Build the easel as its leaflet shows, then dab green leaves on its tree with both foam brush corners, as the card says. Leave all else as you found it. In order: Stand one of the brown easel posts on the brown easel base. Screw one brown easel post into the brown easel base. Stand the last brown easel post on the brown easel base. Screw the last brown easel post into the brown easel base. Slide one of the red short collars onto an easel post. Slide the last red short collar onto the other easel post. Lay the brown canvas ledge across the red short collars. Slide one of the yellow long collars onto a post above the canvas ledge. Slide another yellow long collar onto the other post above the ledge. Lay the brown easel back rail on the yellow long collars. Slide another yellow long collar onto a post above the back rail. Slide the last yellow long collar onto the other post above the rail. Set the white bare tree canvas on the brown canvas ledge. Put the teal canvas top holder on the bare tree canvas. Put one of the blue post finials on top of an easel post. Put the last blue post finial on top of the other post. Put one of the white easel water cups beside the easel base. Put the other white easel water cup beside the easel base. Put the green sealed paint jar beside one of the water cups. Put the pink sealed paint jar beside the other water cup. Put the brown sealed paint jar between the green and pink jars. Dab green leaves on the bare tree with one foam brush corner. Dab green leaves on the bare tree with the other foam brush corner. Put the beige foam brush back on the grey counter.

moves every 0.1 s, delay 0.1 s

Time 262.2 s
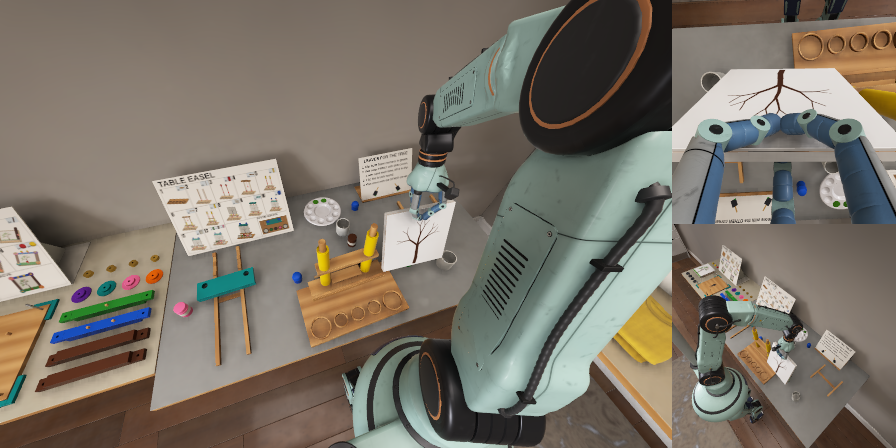C553 R557615345506596474404512525010t500489644i507500641m481509647e550511287 E483553

R471480467
R466485469501500500500
R461492472504501499500
R458500477508501498500
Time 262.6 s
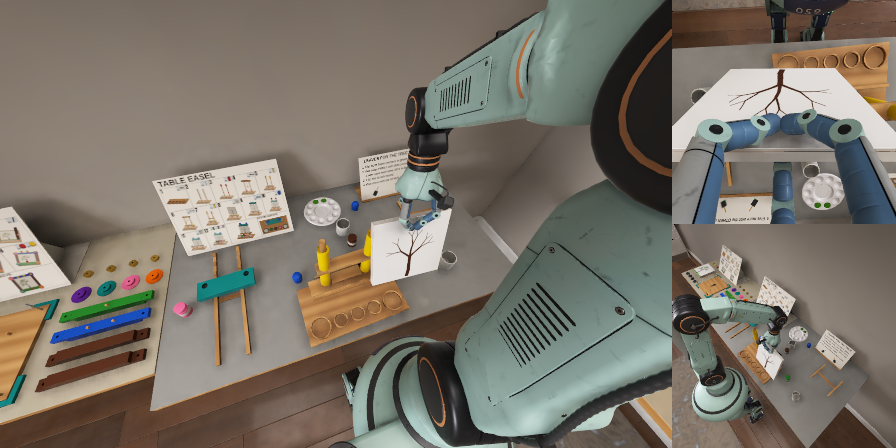C553 R545607331506597476404512525010t500489644i507500641m481509647e548507269 E483553

R456506481512500498500
R455511485513500498500
R455516488514501498500
R457519491514501498500i491503496m520485487
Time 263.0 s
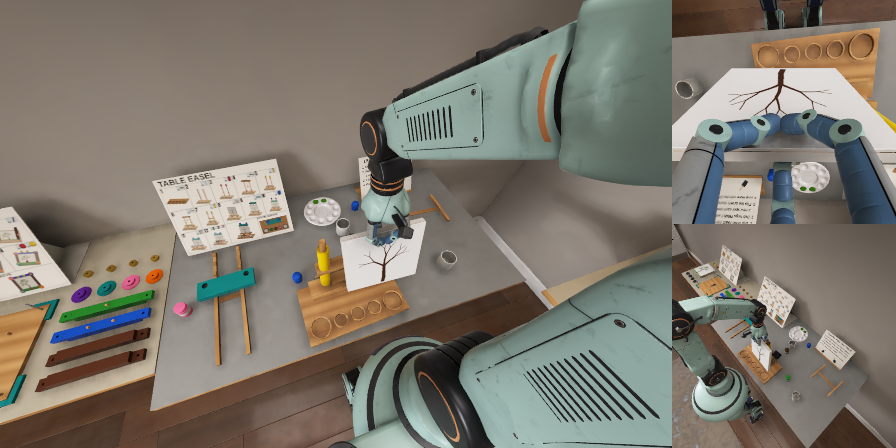C553 R526609322510599492405512527010t500489644i507500641m481509647e550505258 E483553

R460520492513500499500i492499496m523489488
R469518494510500500500
R480514496506500500500
R491508499503500500500i490500496m520486488
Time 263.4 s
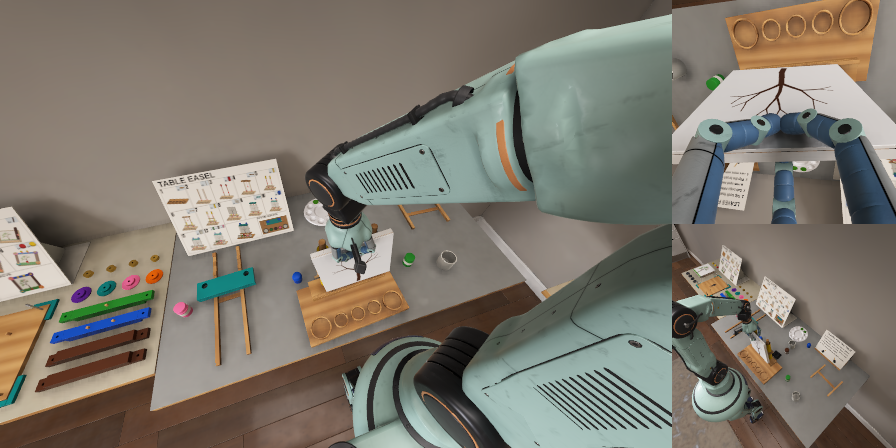C553 R510617319514599510405510530010t500489644i508500641m483511647e549505260 E483553

R497503500
R499500500i490501495m518484488
hold
hold
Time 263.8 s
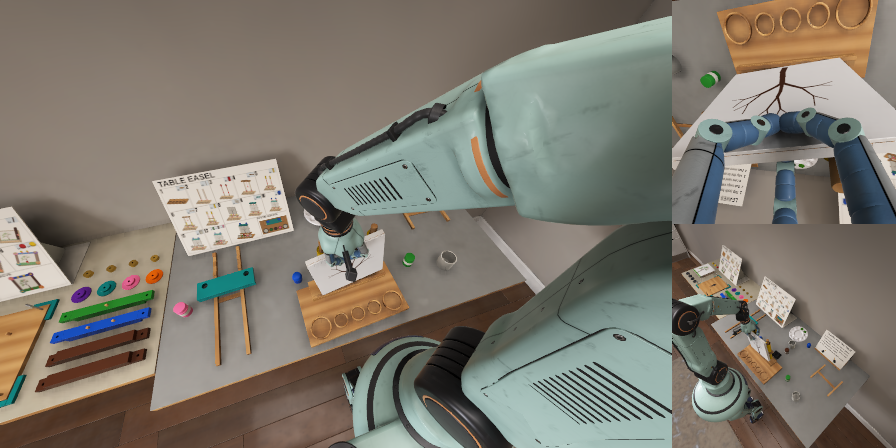C553 R508620318514598513405509531010t500489644i508499641m483511647e547506261 E483553

Ri490502496m518484488
hold
R501500501
hold
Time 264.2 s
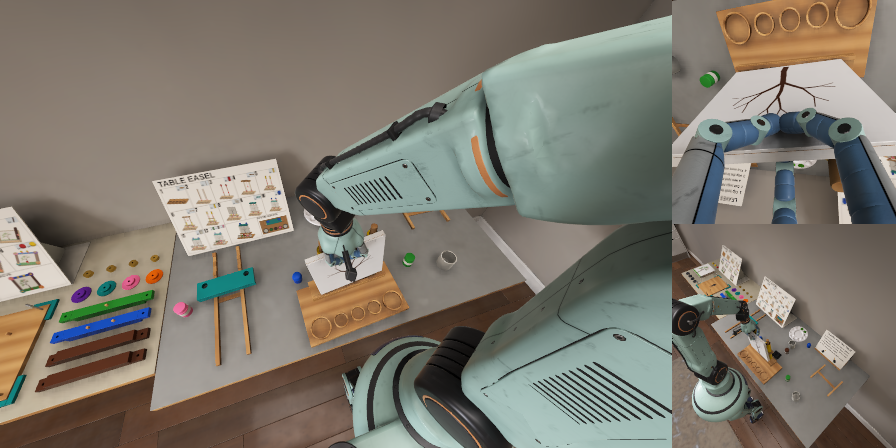C553 R507620318514598513405509531010t500489644i508499641m483511647e547506261 E483553

Ri489503496m517483488
hold
hold
R500501500506501499500
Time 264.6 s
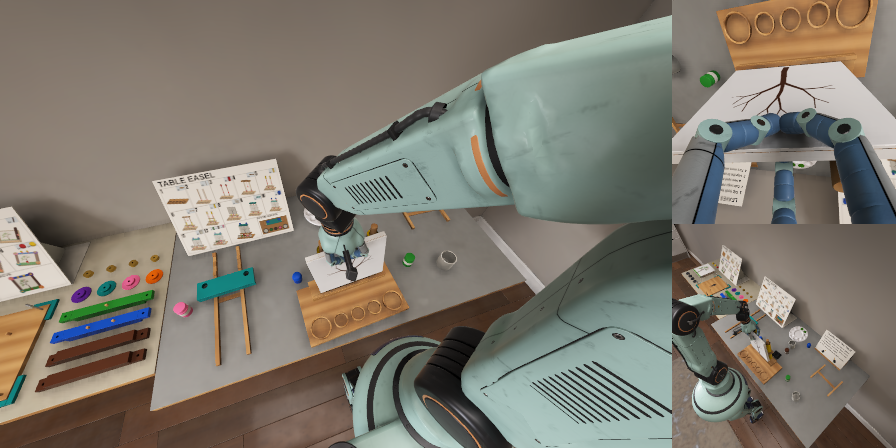C553 R508620319513598513405509531010t500489644i508500641m482510647e547506261 E483553

R500502500510501498500
R500501500507501499500
hold
R500504500501500500500i489504496m518482488
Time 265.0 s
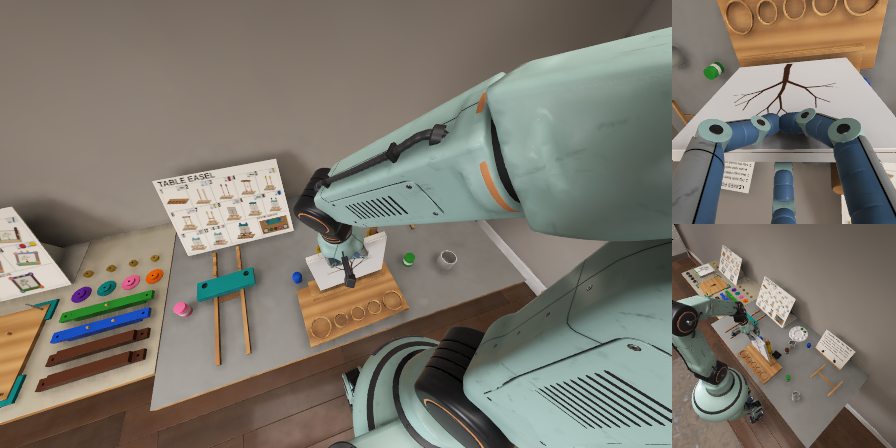C553 R508620319515596521406508533010t500489644i507499641m482510647e548505260 E483553

R500508500
R500506500
hold
R500500501496500498500
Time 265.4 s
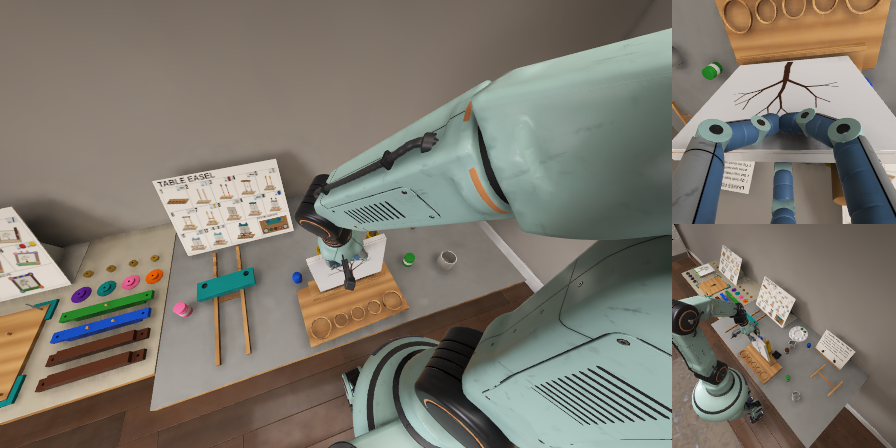C553 R508623319515596522406508532010t500489644i507499641m482510648e547506261 E483553

R499500503492500497500i489506496m518482487
hold
R500500501498501500500
R504502501498501504500
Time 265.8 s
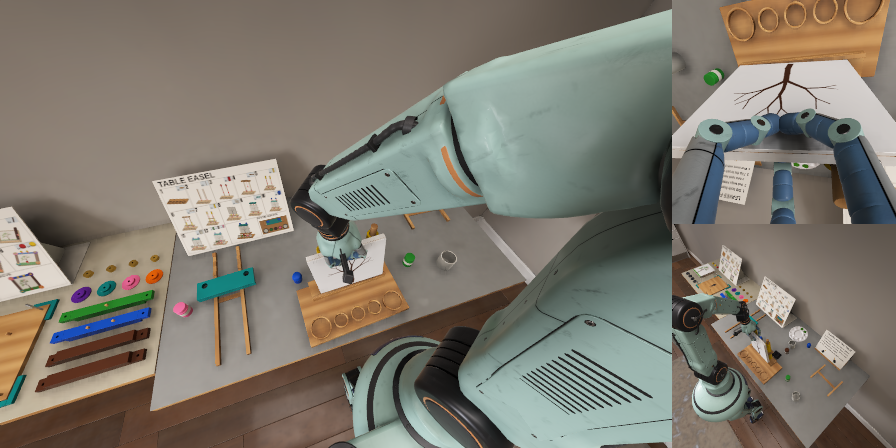C553 R508623319518597515406512532010t500489644i507499641m481509647e544506264 E483553

R507506503497500507500
R508509503497500509500
R507508503497501509500
R504505502498501505500
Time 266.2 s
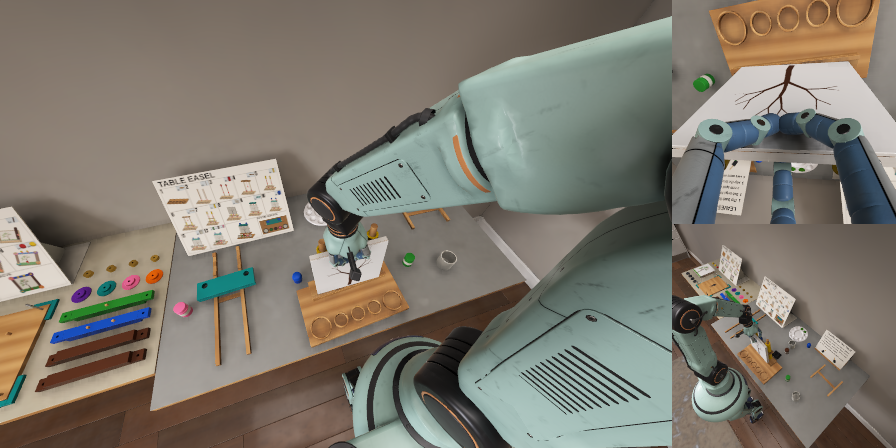C553 R510625320509599511405505531010t500489644i507499641m481509647e546506263 E483553

hold
R501504502502500501500
R500504503504500502500
R500504502503500501500i488507497m518481488
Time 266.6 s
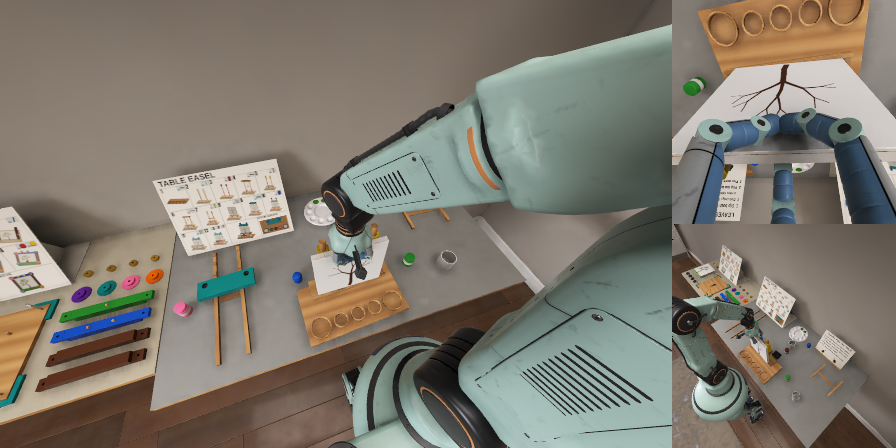C553 R510626321503599510405500532010t500490643i508499640m482509647e547506262 E483553

hold
R500505502
R501507502
R501507501
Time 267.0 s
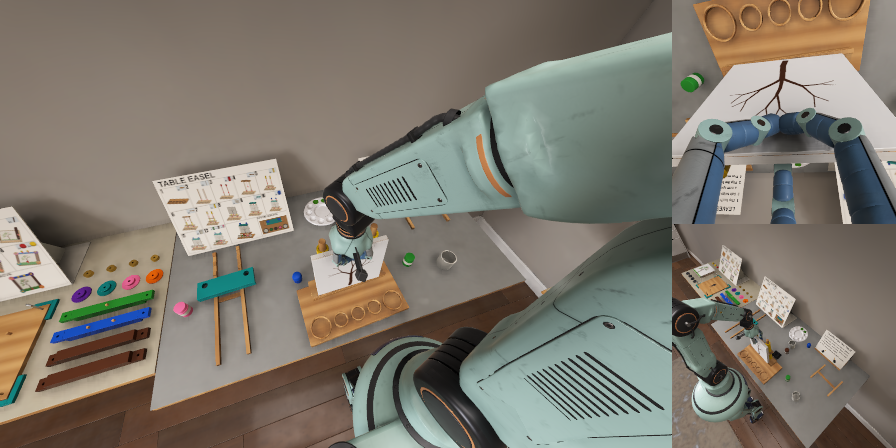C553 R510626321502599513405498532010t500490643i508499640m482509647e547506262 E483553

hold
Rt501506497i488508497m518482487
R500505502
R500504502
R500497502
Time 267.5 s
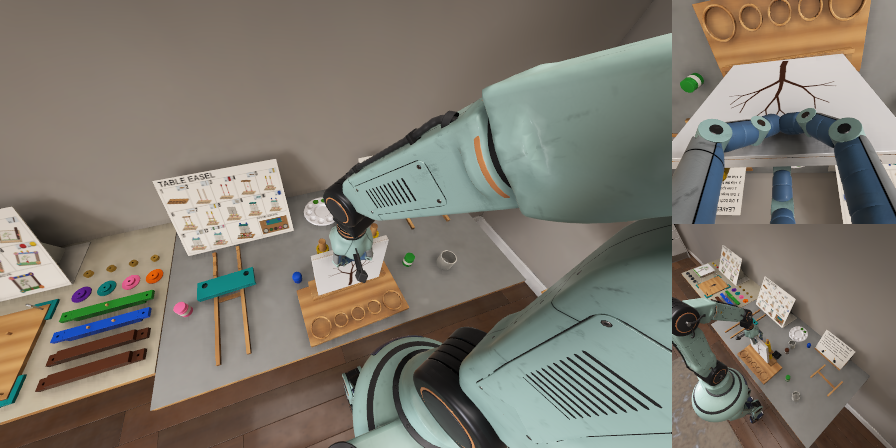C553 R510626321502599513405498532010t500490643i508499640m481508647e547506262 E483553

R500491501500500499500t501506497i487509497
R498490498503500496500
R495493495506499493500
R494495494507499491500
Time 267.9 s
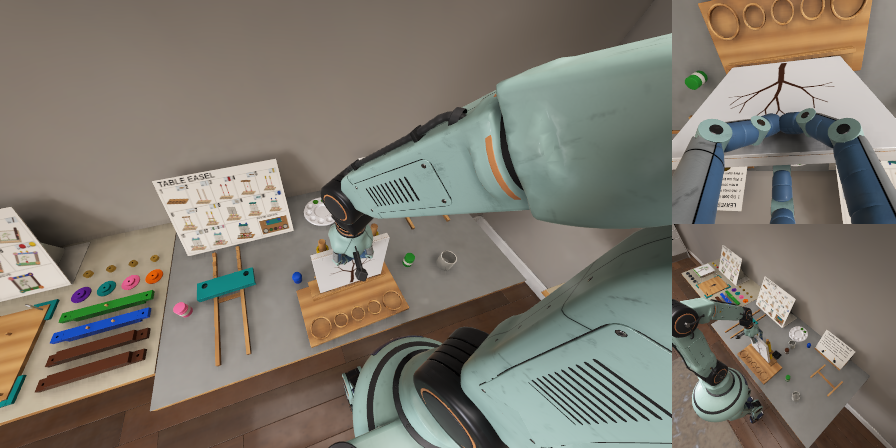C553 R510624321505599515405500531010t500489643i507499641m480508647e548505260 E483553

R494495494507499491500
R496497497505499495500
Rt501507496i487509496m520484487
hold
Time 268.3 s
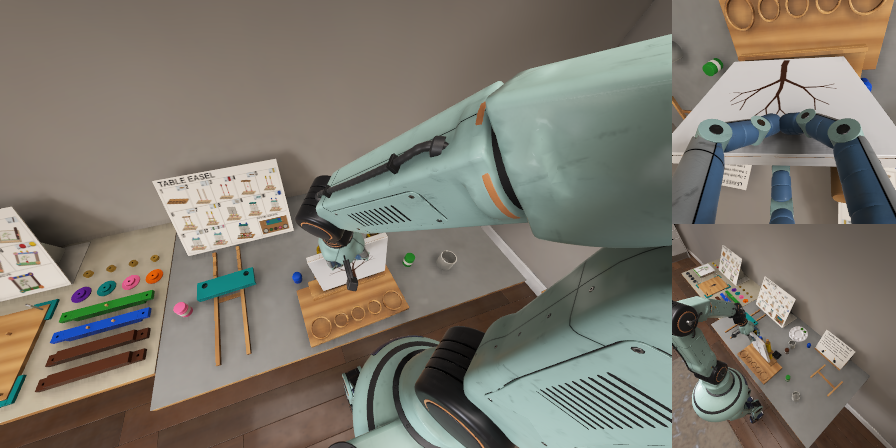C553 R508622318516596524405508530010t500489643i507499641m480508647e548505260 E483553

hold
R500499499503497500500
R500498499506494500500
R500498499505495500500
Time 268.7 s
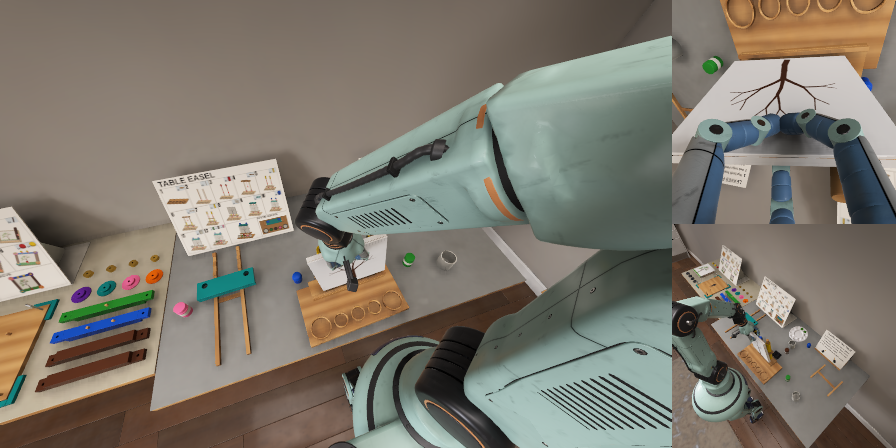C553 R508622318515596525405508529010t500490643i507499641m480508647e549505259 E483553

hold
R500504500t501506497i487509496m521485487
R500508500
R500507500
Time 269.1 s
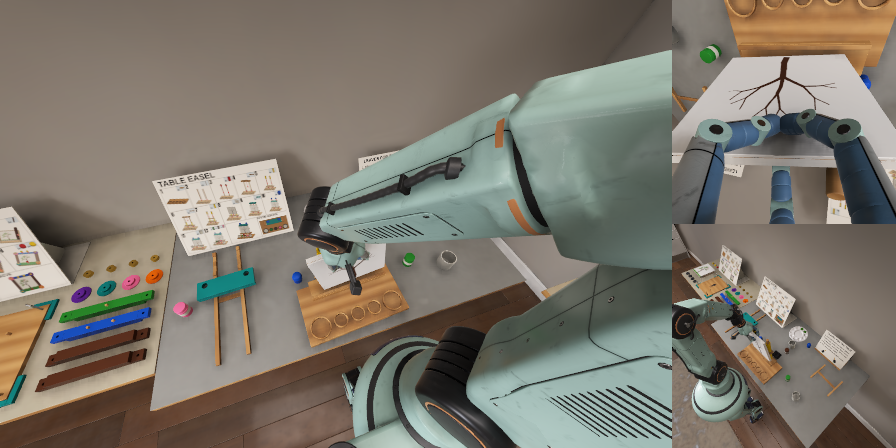C553 R508622318514594530403506524010t500490643i507500641m479508648e550505258 E483553

R500502500500501500500
R500499501496501499500
R499499503493500498500m522485486
R499500502495500498500
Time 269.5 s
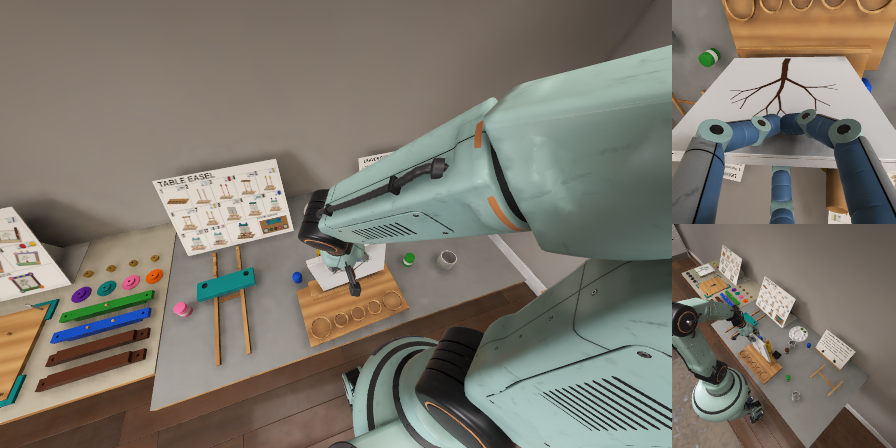C553 R508623318515595528403508524010t500490643i507500641m480508648e548505260 E483553

R500500501498500500500
R504503501499500504500
R506507502497501507500m523486486
R507508503496501509500
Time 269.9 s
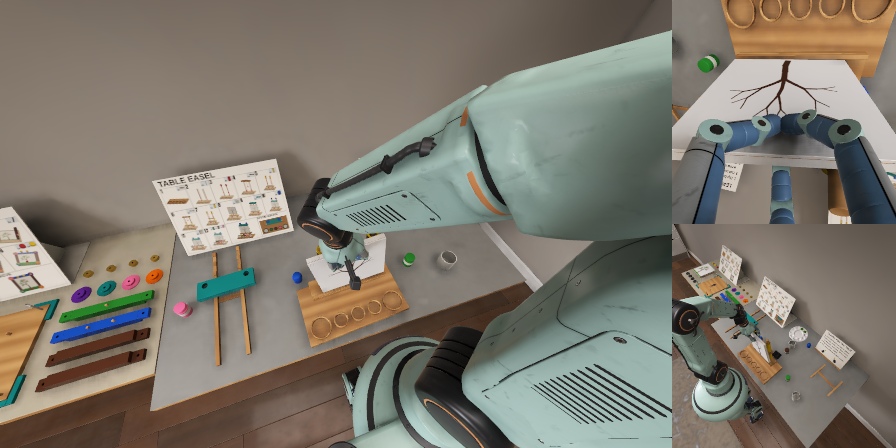C553 R509624319514597522403508523010t500490643i507500641m479508648e547506261 E483553

R507507504497500509500
R504504502498500505500
R501501501500500502500
R499500501503500501500
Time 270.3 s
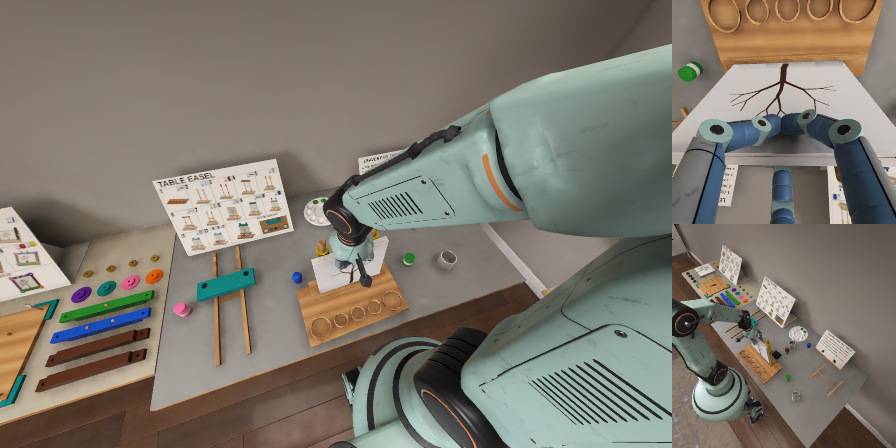C553 R511627320503598517403499523010t500490643i507500641m480509648e548506260 E483553

R499500502504501502500
R499500501503501501500t500504498i487508495m523486486
hold
R500502500
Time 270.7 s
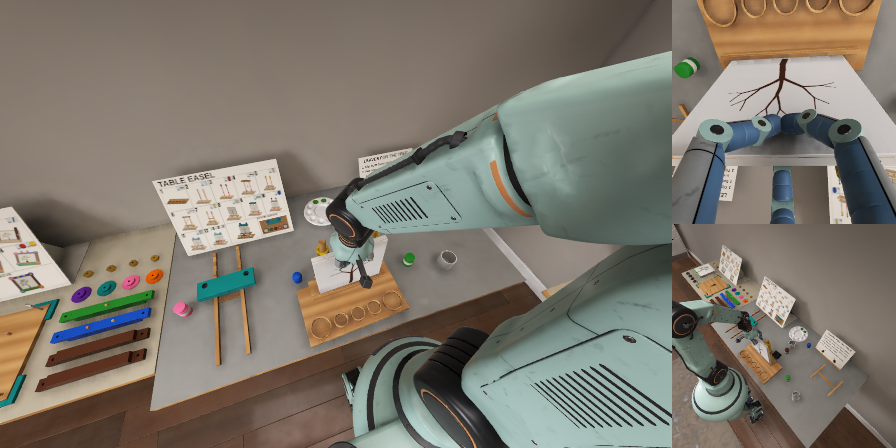C553 R510627321501598521403496524010t500490643i507500641m480509648e549505259 E483553

R500504500500500500500
R500503500
R500501500
hold
